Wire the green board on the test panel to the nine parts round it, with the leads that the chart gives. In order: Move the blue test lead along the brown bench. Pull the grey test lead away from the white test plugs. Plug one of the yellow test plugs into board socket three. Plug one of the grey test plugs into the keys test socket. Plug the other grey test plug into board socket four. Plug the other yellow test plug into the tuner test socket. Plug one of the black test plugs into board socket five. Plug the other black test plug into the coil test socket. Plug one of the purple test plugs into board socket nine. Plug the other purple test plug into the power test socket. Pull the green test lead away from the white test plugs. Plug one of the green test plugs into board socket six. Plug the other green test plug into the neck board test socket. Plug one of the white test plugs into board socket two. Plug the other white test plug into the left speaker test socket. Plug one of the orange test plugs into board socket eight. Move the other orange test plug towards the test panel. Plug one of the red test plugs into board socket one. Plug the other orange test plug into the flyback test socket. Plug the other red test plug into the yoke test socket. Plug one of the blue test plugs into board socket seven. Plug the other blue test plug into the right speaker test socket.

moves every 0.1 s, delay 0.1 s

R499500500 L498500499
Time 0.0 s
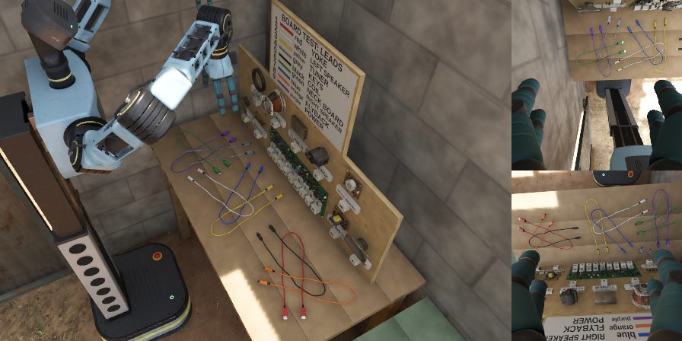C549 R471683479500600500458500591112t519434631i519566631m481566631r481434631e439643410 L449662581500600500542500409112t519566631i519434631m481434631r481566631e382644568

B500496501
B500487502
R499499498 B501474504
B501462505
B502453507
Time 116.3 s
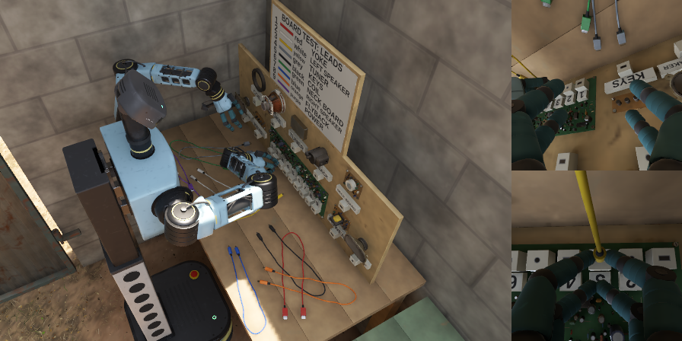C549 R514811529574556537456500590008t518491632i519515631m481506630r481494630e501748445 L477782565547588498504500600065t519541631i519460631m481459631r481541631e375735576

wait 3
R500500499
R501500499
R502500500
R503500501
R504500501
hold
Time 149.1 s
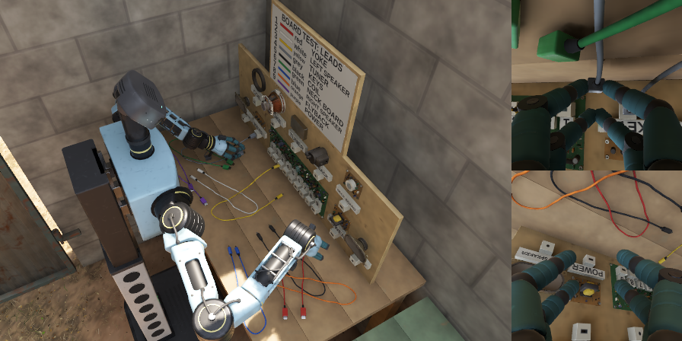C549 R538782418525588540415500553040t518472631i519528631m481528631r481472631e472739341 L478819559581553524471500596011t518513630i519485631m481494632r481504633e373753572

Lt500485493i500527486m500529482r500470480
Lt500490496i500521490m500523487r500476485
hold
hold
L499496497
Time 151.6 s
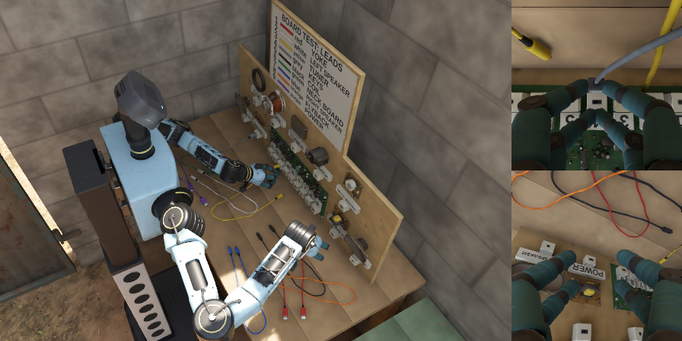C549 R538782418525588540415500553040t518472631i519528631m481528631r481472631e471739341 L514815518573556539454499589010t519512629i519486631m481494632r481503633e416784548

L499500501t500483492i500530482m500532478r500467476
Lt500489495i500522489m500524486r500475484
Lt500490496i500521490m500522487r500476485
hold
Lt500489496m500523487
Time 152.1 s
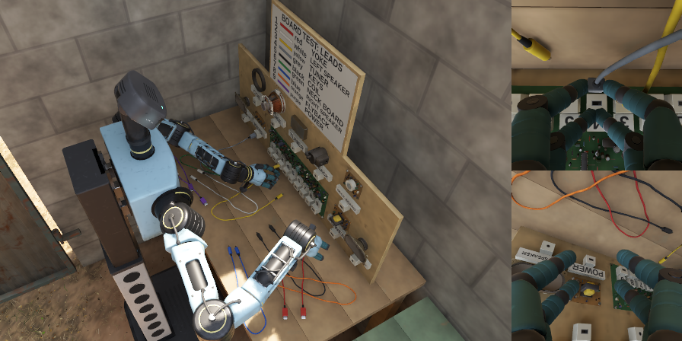C549 R538782418525588540415500553040t518472631i519528631m481528631r481472631e471739341 L514816518573556539453499588011t519513630i519485631m481494632r481504633e417784548

hold
L499499502
hold
hold
hold
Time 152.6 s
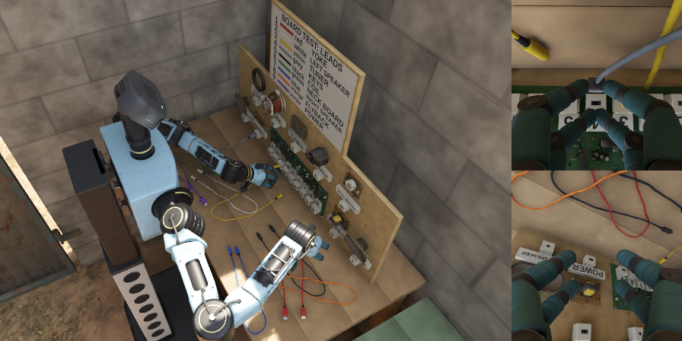C549 R538782418525588540415500553040t518472631i519528631m481528631r481472631e471739341 L514816519573556539453499588011t519513630i519486631m481494632r481504633e417784548

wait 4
L501496502499498499500
L504492503499496498500
L506489504499495498500e510497498
L507488504499495498500i501520490
L506490504500496499500
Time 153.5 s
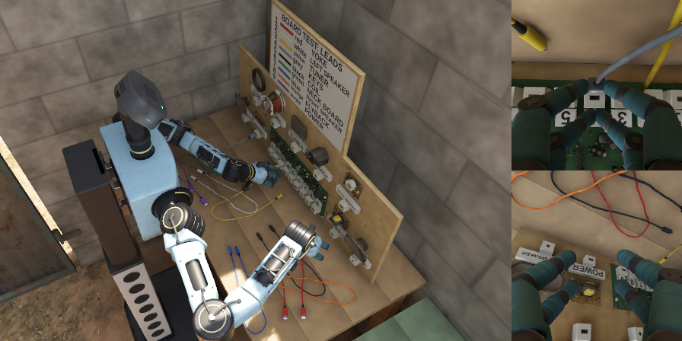C549 R538782418525588540415500553040t518472631i519528631m481528631r481472631e471739341 L516813520572555542450501586011t519513630i519486631m481494632r481504633e418784547

L506492504500496499500i501520490
L506495504t500488495i501520491
L506498504
L506499504i501520491
L507500505i501520491
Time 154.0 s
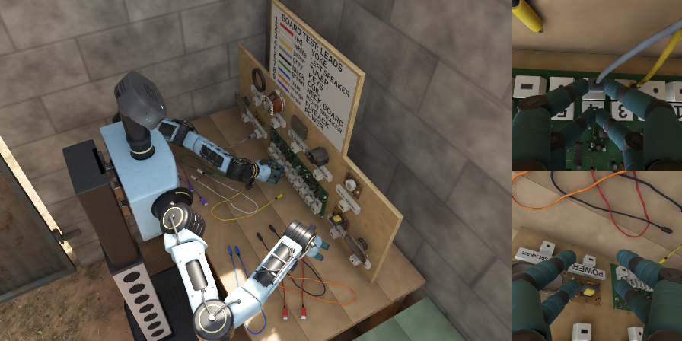C549 R538782418525588540415500553040t518472631i519528631m481528631r481472631e471739341 L518811521571555544446501584011t519513630i519486631m481494632r481504633e421783546

L508499505i501520491
L509499506i501520491
L511499507t500485494i501524488m500527484r500472482
L512500508t499483492i501528485m500531480r500468478
L510500508t499480490i501531482m500534476r500465474
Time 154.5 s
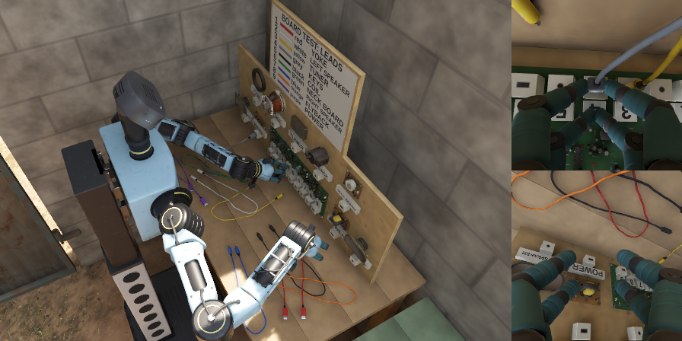C549 R538781418525588540415500553040t518472631i519528631m481528631r481472631e472739341 L522811523571555544446501584011t519513630i519486631m481494632r481504633e422782546

L505500505t500478488i501534478m500537472r500462470
L501500504t500475486i501537474m500539468r500459465
L498500502i501539473m500540466r500458463
L495500500t500475486i501539473
L494500499i501539473
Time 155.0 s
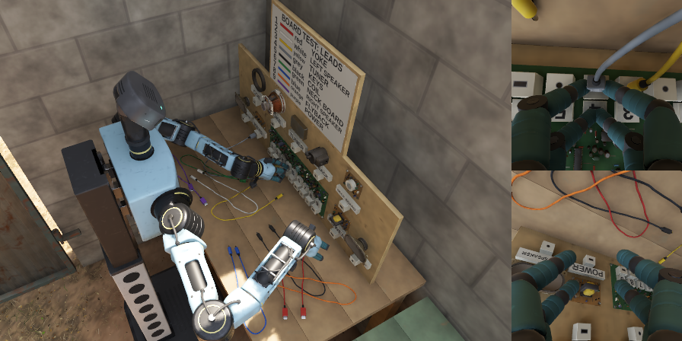C549 R538782418525588540415500553040t518472631i519528631m481528631r481472631e472739341 L522811523571555544446502584010t518512629i519486631m481494632r481503633e423782546

L494500499i501539473
L494499499t500477488i501536477m500538471r500461468
Lt500475486i501539473m500540466r500458463
Li501539473
Lt500477488i501536476m500538470r500461467
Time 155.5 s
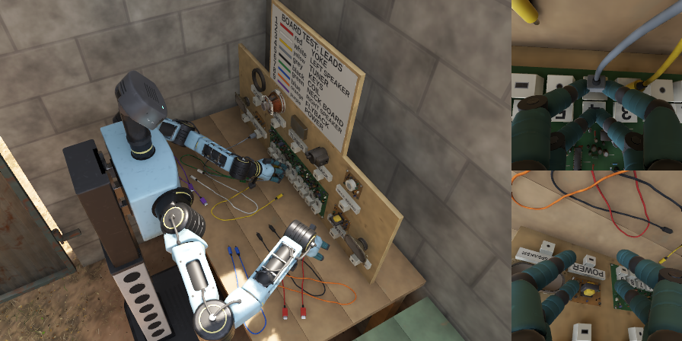C549 R538782418525588540415500553040t518472631i519528631m481528631r481472631e471739341 L521811522571555544446502584010t518512629i519486631m481494632r481504633e422782546

Lt500482492i502529484m500531479r500467476
Lt500488495i502521490m500524486r500475484
Lt500489495i502519491m500522487r500476485
Lt500488495i502519491
L497499499i502520491
L494500498i502520491
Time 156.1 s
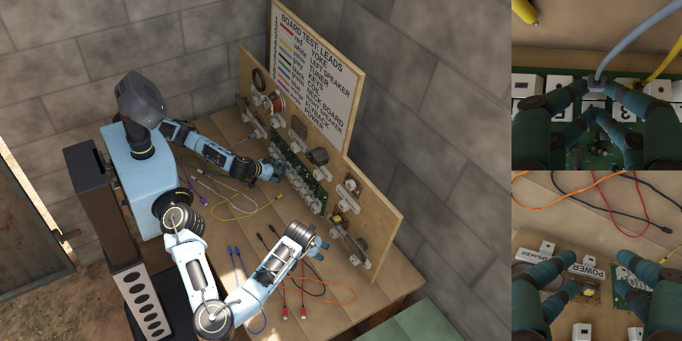C549 R538782418525588540415500553040t518472631i519528631m481528631r481472631e471739341 L521811523571555544446501584011t518513630i519486631m481494632r481504633e422782546

L490501495500501500500i502520491
L486503493500502501500i502520491
L484506492500504501500i502520491
L484510492500505501500i502520491
L487511494500506501500i502520491
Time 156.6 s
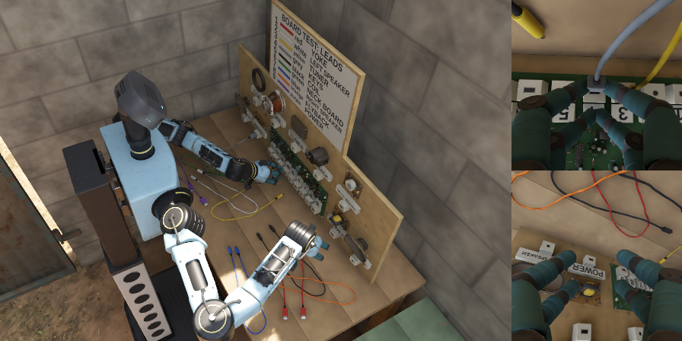C549 R538782418525588540415500553040t518472631i519528631m481528631r481472631e471739341 L517812520572555543448501586011t518513630i519486631m481494632r481504633e420783547

L491510495500505501500i502520491
L494507497500504501500i502520491
Li502520491
Li502520491
Li502520491
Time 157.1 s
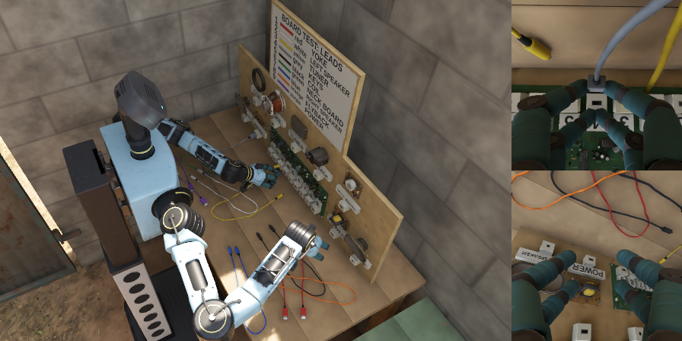C549 R538782418525588540415500553040t518472631i519528631m481528631r481472631e471739341 L514816519573556539453500588011t518513630i519486631m481494632r481504633e417784548

Li502520491
Li502520491
Li502520491
L496499499i502520491
L493499496i502520491
L486499489i502520491
L481500481i502520491
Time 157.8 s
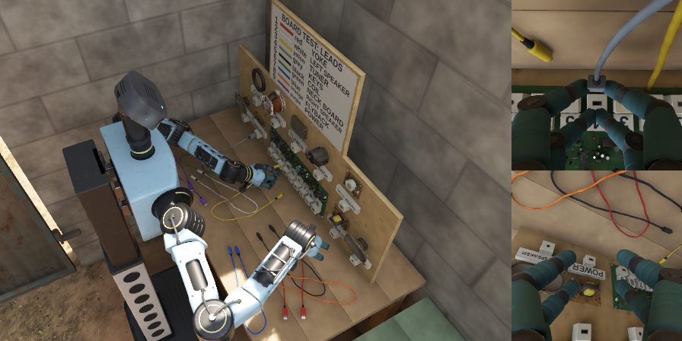C549 R538782418525588540415500553040t518472631i519528631m481528631r481472631e471739341 L514816518573556538453500589011t518513630i519486631m481494632r481504633e416784548

L477501473i502520491
L477504468i502520491
L481509470i502520491
L486515477i502520491e501507487
L492518486i502520491
